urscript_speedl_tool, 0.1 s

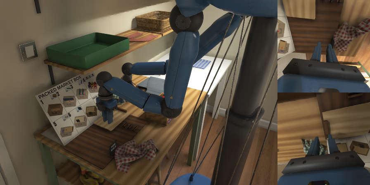R -97 711 1196, -17 98 11, -52 1 -86, 30. L -151 649 895, 1 100 0, 80 0 -59, 21. Base. Camera 815, 0 48 88, 100 0 0

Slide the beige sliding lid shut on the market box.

speedl(in_tool([0.001, 0.037, 0.010, -0.01, -0.05, 0.01]), a=5) # right
rq_move(173) # right
speedl(in_tool([-0.163, -0.036, 0.000, -0.04, -0.03, -0.21]), a=5) # left
rq_move(206) # left
set_base([0.000, 0.000, 0.00])
